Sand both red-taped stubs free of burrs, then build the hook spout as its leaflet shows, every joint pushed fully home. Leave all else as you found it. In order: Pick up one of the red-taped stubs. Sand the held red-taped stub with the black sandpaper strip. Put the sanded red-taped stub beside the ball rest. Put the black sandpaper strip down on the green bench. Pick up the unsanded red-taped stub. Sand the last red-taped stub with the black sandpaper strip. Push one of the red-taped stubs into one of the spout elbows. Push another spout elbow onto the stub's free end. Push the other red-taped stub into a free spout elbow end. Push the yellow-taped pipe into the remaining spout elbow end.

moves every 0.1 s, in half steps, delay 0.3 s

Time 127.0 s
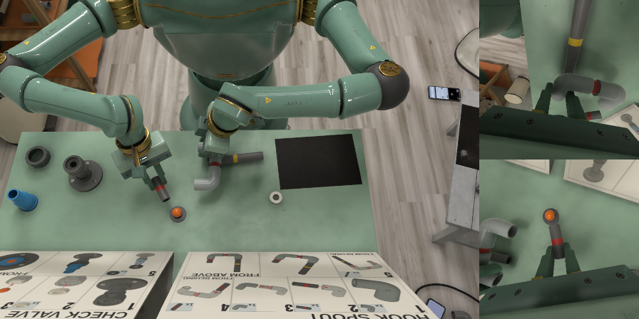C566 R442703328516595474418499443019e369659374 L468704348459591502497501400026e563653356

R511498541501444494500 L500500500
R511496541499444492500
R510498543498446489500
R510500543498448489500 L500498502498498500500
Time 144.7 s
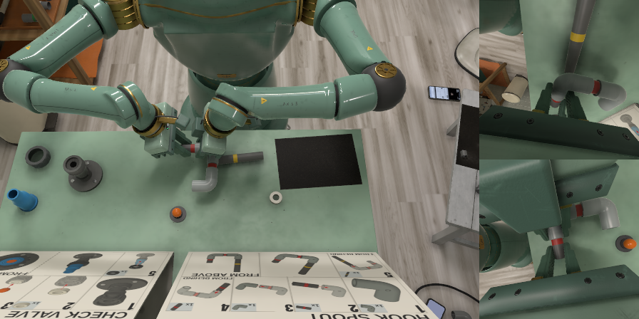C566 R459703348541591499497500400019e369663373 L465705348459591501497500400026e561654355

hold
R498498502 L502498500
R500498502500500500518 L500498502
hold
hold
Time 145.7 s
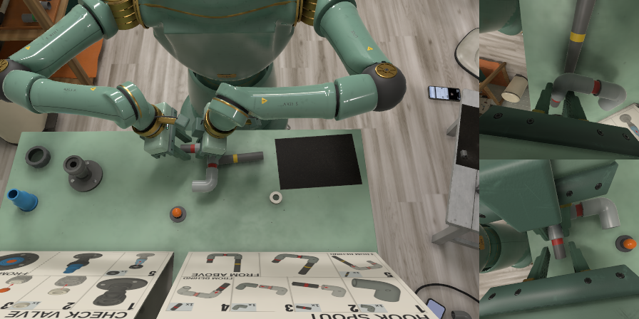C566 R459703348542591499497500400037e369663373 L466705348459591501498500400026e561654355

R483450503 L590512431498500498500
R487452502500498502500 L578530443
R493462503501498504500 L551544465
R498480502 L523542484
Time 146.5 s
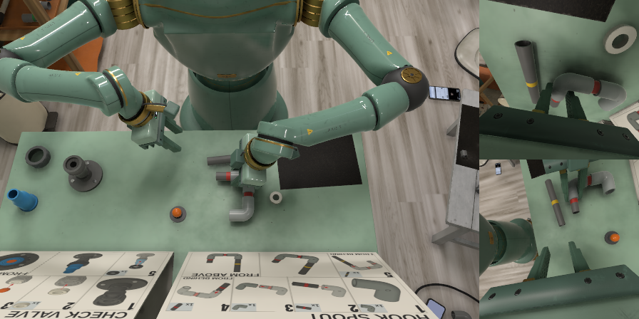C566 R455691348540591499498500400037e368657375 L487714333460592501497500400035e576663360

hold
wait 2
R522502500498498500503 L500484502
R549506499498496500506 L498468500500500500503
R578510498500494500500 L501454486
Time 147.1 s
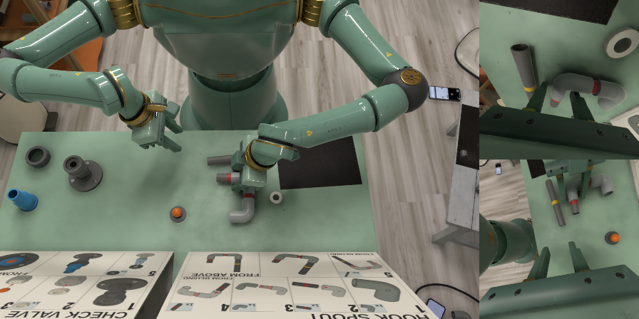C566 R455691348540591499498500400037e368657375 L487715333460592501497499400044e576664360

R594514497500492500500 L500448469500500500504
R600520496500492500500 L498458443e475476491
R600526498498492498500 L496474422
R586532498498494498500 L496492420502500502500
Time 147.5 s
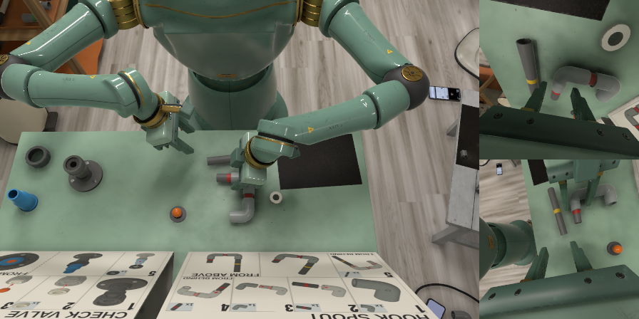C566 R467693348540592501501500400043e380657366 L487708330460592501497499400051e575660359

R567536498498494498500 L498500433
R545534498 L499504451
R528530501 L498506465
R514518501500500500500 L498506479
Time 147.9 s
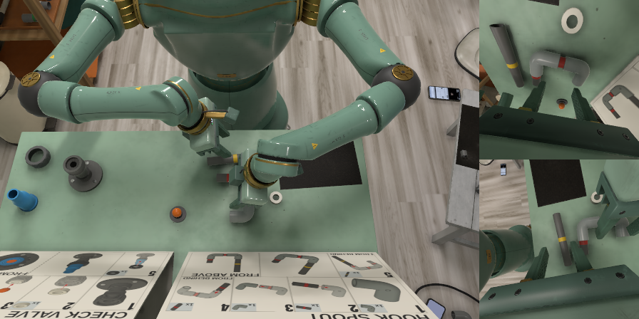C566 R486699347540592503507500400043e396660359 L486704315459591502497501400051e567659356

R506508501 L500504490
hold
hold
hold
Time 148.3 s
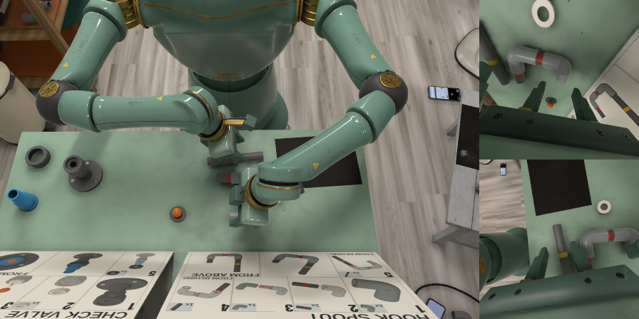C566 R492704346540592504508500400043e400662357 L486705309459591502497501400051e564661355

hold
R494516501 L500516502
R490532500 L500534502500502500500
R490540498500498500500 L500542502
R494536499 L502538502500502500500
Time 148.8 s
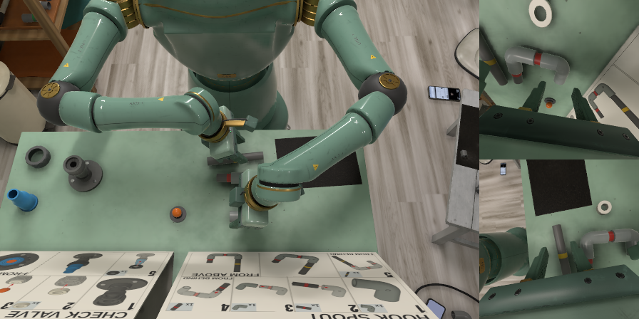C566 R492705346540591503508500400043e399663358 L486705308459591501497500400051e564661355

R498526502 L502526502
R500514502500500500460 L500514502500500500460
R500504500500500500460 L500504500498500500460
R500500500500500500478 L500500500498500500460
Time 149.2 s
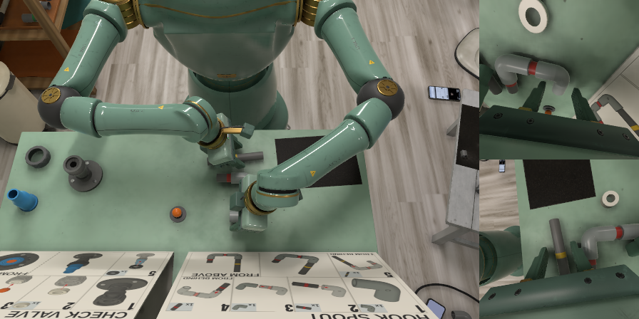C566 R490713346540592504509500400043e398668358 L486714309459591502496501400051e564666355

L500500502500500500490
L500500502500500500490
R500500502 L500500502500500500490
hold
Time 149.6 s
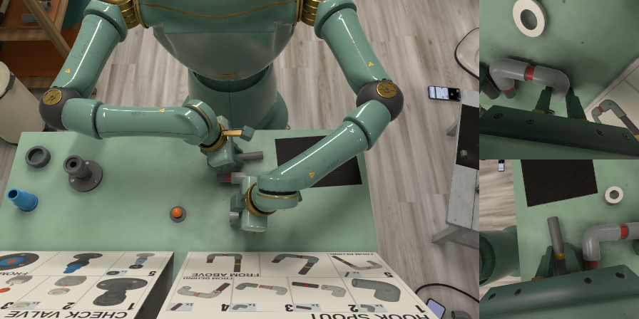C566 R490714346540592504509500400019e398668358 L486715309459591502496500400026e564667355

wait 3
R500488502
R494476501
R463456501498504500500
R424446504500506500500
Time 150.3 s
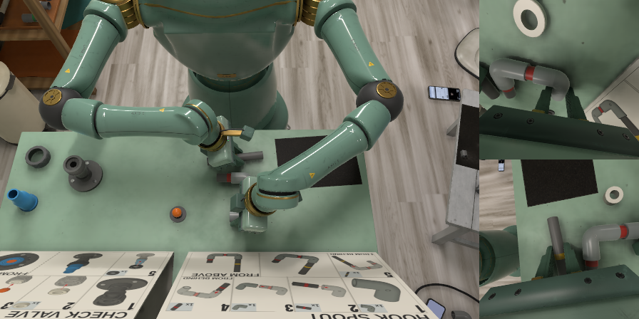C566 R490714346540592504509501400019e398668358 L486715309459591502496501400026e564667355

R389452508500508500500
R369468506500508500500
R360484507502508500500 L500496502
R366494508502508500500 L497488504
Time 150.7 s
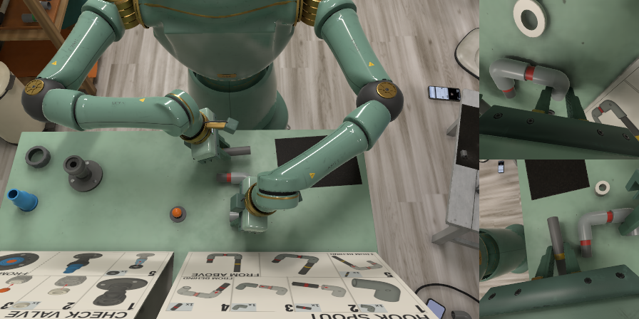C566 R476704347541591501505499400019e384663363 L486715309459591502496501400026e564667355

R403502508502508502500 L490464523
R444504508 L479442549e511458506
L464444583e513452508
R498500502 L451458611500500500500e509458508
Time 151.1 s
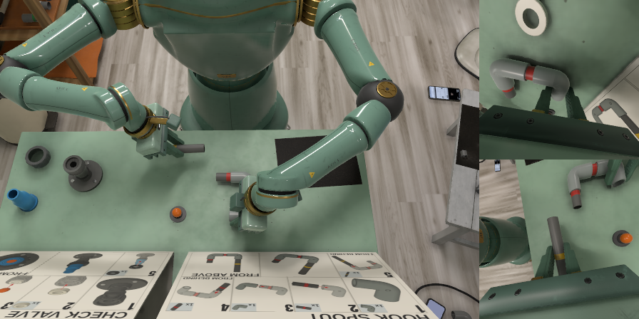C566 R450703348541591499498500400019e363663379 L485712310459591502496500400026e564665355

R504500501 L444474626e499464504
L447486624502498500500
R502498500 L454496605
L465500581
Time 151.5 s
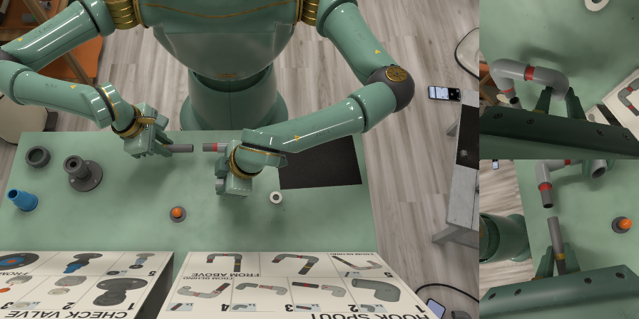C566 R448703348540591499498500400019e362663381 L476703331459591500497499400026e566656356

L479506545
L493512517
L500510502
hold
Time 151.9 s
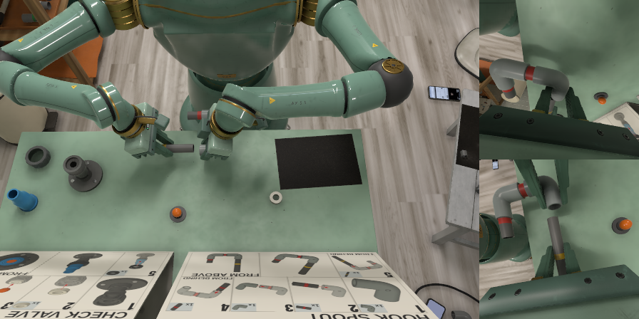C566 R448703348540591499498500400019e362663380 L468703348459591501498500400026e563652356

hold
hold
hold
R504500501500502498500
R508500501500504498500
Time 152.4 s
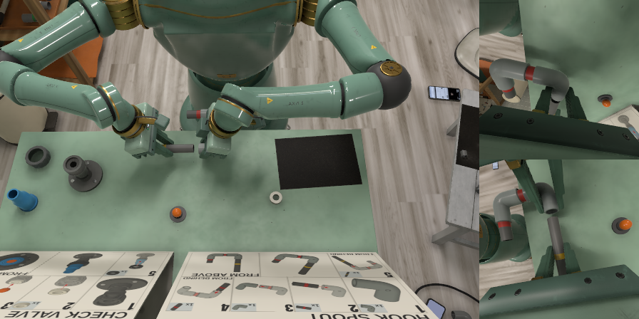C566 R448703348540591499498500400019e362664380 L468705348459591501497500400026e563653356

R512500502
R514498503
R512498500
R512498500
R510500502
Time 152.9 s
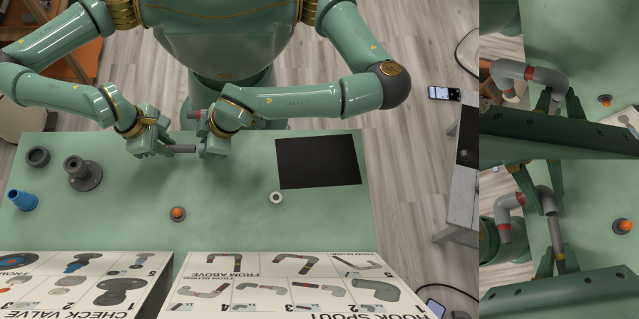C566 R450703348541591499496500400019e363664379 L468705348459591501497500400026e563653356

R510500502
hold
hold
hold
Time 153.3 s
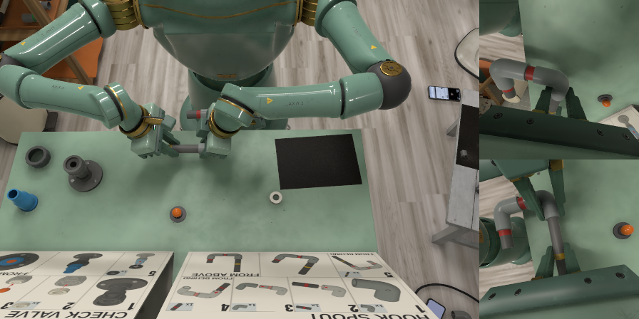C566 R452703348541591499496500400019e365664378 L468705348459591501497500400026e563653356

R504498503 L498498502
R506498501 L496498501
R506498501 L493498503
R506498501 L493498503
R508498501498500498500 L491498504
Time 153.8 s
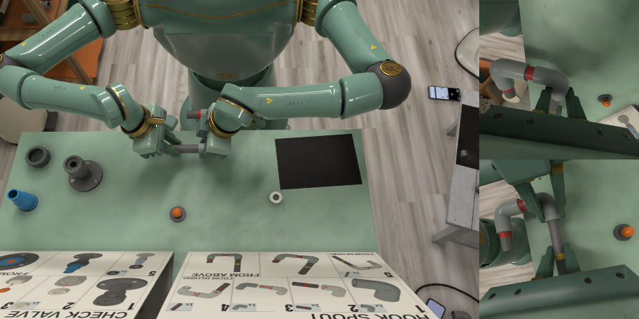C566 R453703348541591499496500400019e365664377 L468705348459591501497500400026e563653356

R510498502 L489498506502500502500
R514498503498498498500 L486498508
R516498503e507494495 L484498507
R516498501499498496500 L482496507
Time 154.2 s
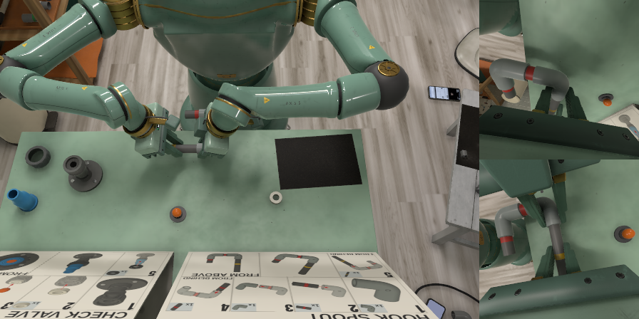C566 R454703348541591499496500400019e366664377 L467705348460592501498500400026e561653355

R518498501 L480496509501500506500
L480498509
R518498501
R518498501497498493500 L480496509
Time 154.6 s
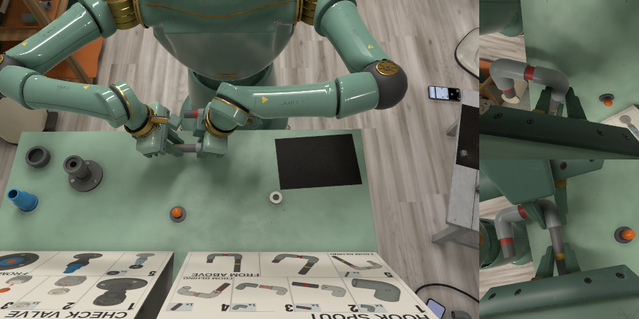C566 R454703348540591499497500400019e366663376 L466704349460592501498500400026e561652355

hold
L480498507
L480498507
hold
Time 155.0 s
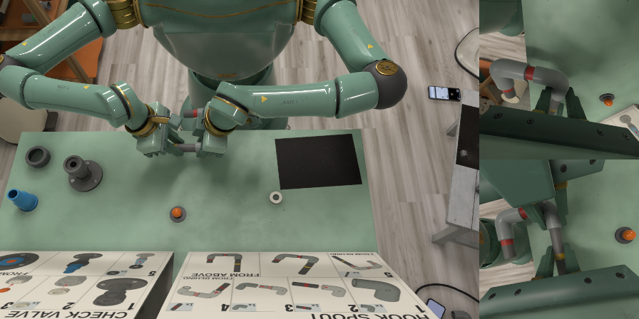C566 R454703349540592499497500400019e366663376 L466704349460592501498500400026e561652355

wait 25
L480498507
hold
R518498501
hold
hold
hold
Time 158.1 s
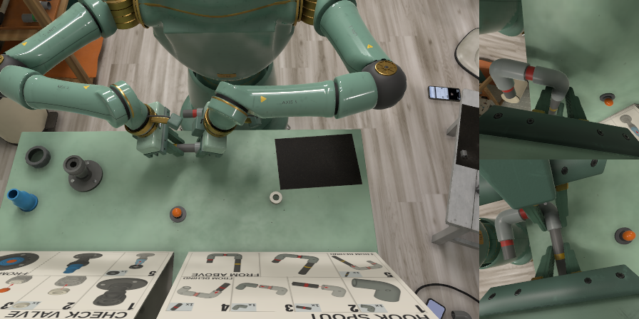C566 R454703348540592499497500400019e367663376 L466704349460592501498500400026e560652355

hold
hold
hold
hold
hold
hold
hold
hold
hold
hold
hold
hold
hold
hold
R520500502 L480498507
hold
hold
R518498501
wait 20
L480498507
hold
hold
hold
R520500502
hold
hold
hold
hold
hold
hold
hold
hold
hold
hold
hold
hold
hold
hold
hold
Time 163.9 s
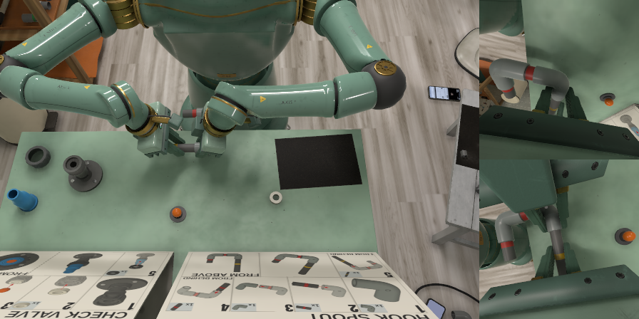C566 R455703348540592499497500400019e367663376 L465705349460592501498500400026e560652355

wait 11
L480498507
hold
hold
hold
hold
R514498501499500496500 L485498503
R510500500 L491498502501502504500
R506500499 L496500499500500502500
R500500500500502498500 L500500498
L502500498500500502500
R498500500
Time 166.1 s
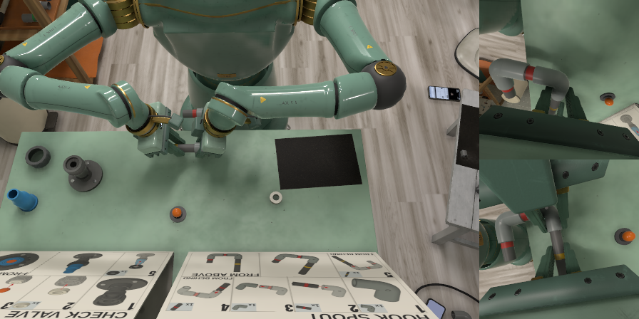C566 R455703348541591498497500400019e367663376 L466705348460592501498500400026e560652355

L502498498
R498498502
hold
hold
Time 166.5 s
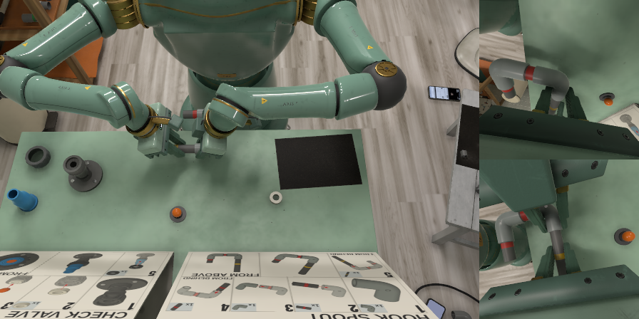C566 R455703348541591498496500400019e367663376 L466705348459591501497500400026e560653355

L502500502
R499498504500500500518 L500500502
hold
L500498502
hold
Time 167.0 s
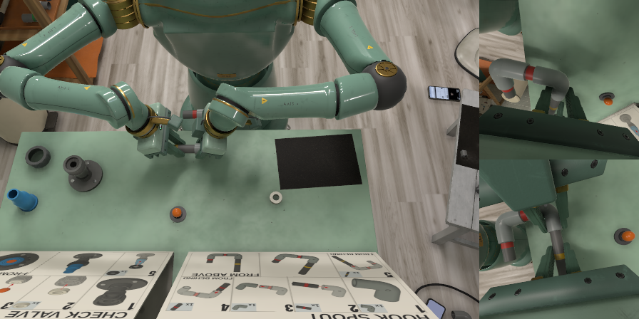C566 R455703348541591498496500400025e367663376 L466705348459591501498500400026e561653355

R500496500
R494484501
R487468502
R484446501500498500500
R484434501500496502500 L503500494
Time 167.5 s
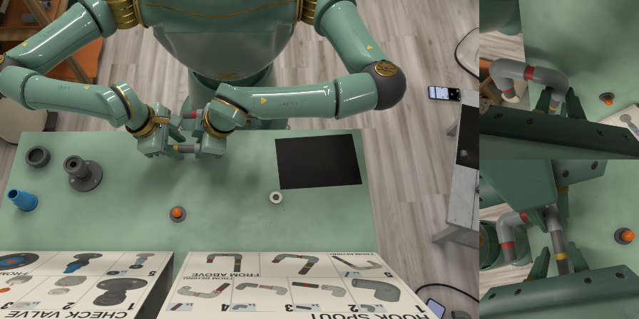C566 R455703348541591498496500400037e366662376 L465705348459591501498500400026e560653355

R489452502 L518506459
R498482502 L533514423502502500500
L532534425
L521548451
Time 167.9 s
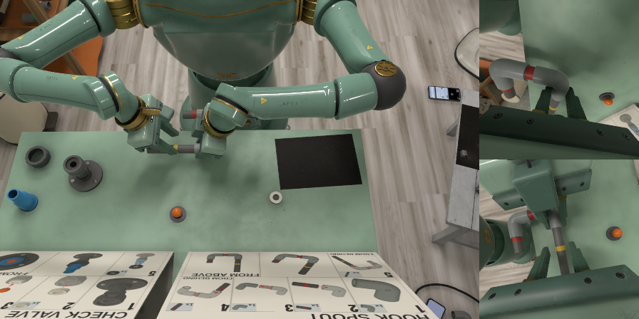C566 R451692348541591499498500400037e365657378 L466705347459591501497500400026e561654355

L510540477
L503524494500500500518
L500512500
hold
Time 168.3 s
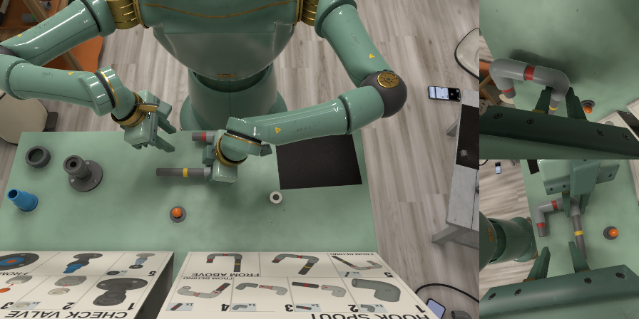C566 R451691348541591499498500400037e366657378 L472713333459591503497501400026e563662355

hold
hold
hold
R493480505500500500525 L500480502
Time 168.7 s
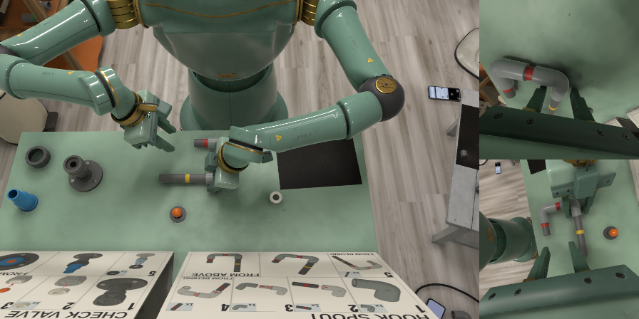C566 R451691348541591499498500400037e366657378 L472715333459591503496501400044e563663355

R484462509500500500540 L504458503500500500540
R468448519500500500540 L517430509498500500540
R455448524500500500534 L531414518498500500540
R450454527 L550422526500500500529
R454466526 L559442531
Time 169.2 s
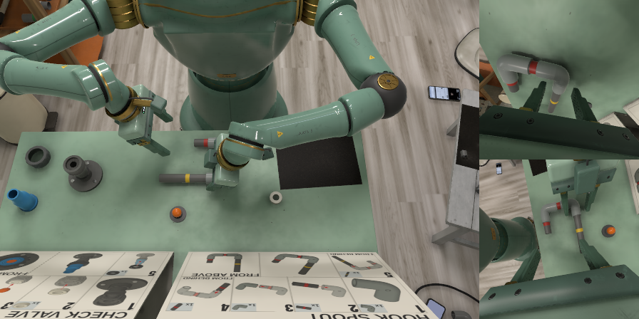C566 R448684350541591499498500400086e363654381 L473707333459591502497501400081e565658356

R464476520 L556460527
R473484515 L543474520
R486492510 L522488512
hold
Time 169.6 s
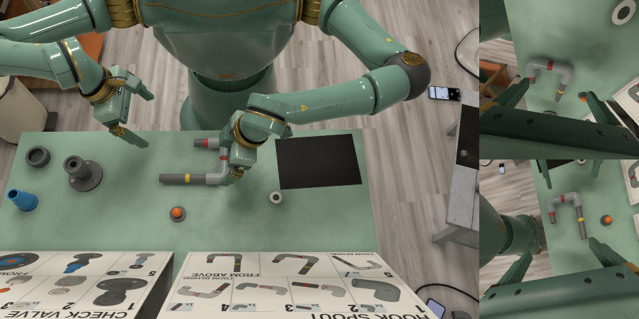C566 R439677355541591499498500400110e357652389 L484694339459591502497501400110e575651361

L502498500
hold
R500498502
hold
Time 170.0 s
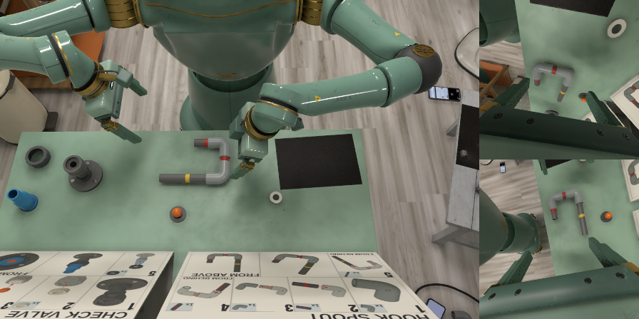C566 R437676356541591499498500400110e356652390 L487693340459591502497501400110e578651363

hold
hold
hold
hold
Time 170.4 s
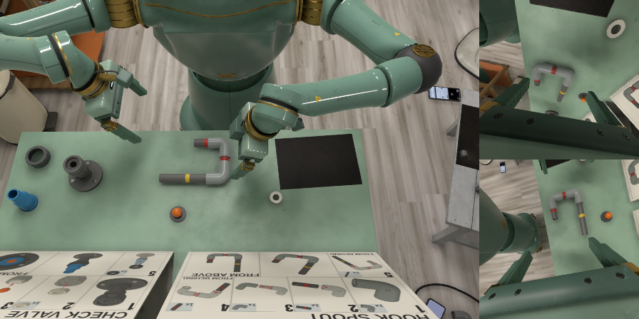C566 R437676356541591499498500400110e356652390 L487692340459591502497501400110e578651363

hold
hold
hold
hold
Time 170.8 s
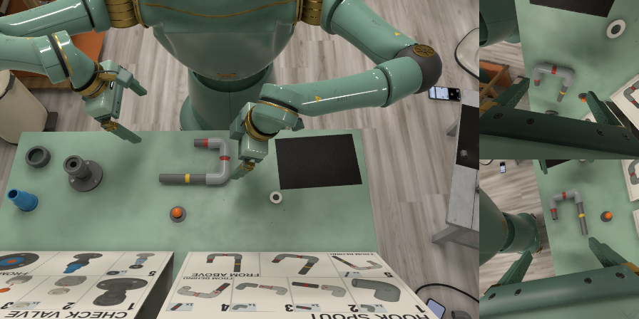C566 R437676356541591499498500400110e356652390 L487692340459591502497501400110e578651363

done
